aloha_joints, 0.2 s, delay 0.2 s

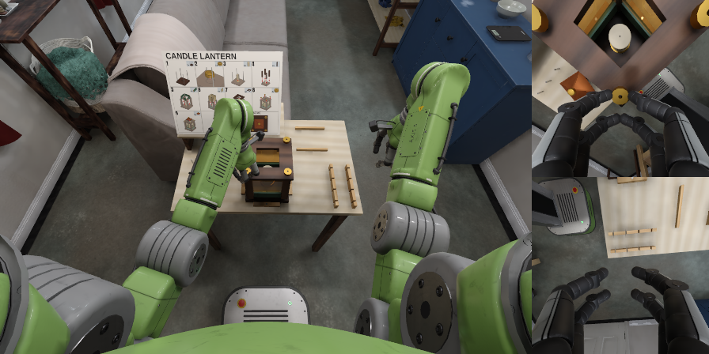R joints 20 -9 88 36 116 153 101, 494 -349 1092, 0 0 -100, 100 -8 0, 32, tips 18 -24 147, 18 24 147, -18 23 146, -18 -23 146. L joints -17 -18 87 35 133 130 -169, 487 71 1013, 0 0 -100, -75 -66 0, 19, tips 18 17 146, 18 -18 147, -18 -6 142, -18 7 143. Torso joints 828. Base. Camera 101 -1 1658, 50 0 -87, 0 -100 0
[-0.302, -0.317, 1.516, 0.616, 2.314, 2.277, -2.943, 0.15, 0.018, 0.017, 0.146, 0.018, -0.018, 0.147, -0.018, -0.006, 0.142, -0.018, 0.007, 0.143, 0.350, -0.154, 1.531, 0.621, 2.023, 2.662, 1.757, 0.25, 0.018, -0.024, 0.147, 0.018, 0.024, 0.147, -0.018, 0.023, 0.146, -0.018, -0.023, 0.146, 0.828, 0.000, 0.000, 0.000]

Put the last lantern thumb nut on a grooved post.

[-0.301, -0.318, 1.516, 0.617, 2.313, 2.279, -2.942, 0.04, 0.018, 0.015, 0.145, 0.018, -0.014, 0.145, -0.018, -0.005, 0.142, -0.018, 0.006, 0.142, 0.335, -0.176, 1.559, 0.607, 2.040, 2.642, 1.654, 0.26, 0.018, -0.025, 0.147, 0.018, 0.024, 0.147, -0.018, 0.024, 0.147, -0.018, -0.024, 0.147, 0.828, 0.000, 0.000, 0.000]
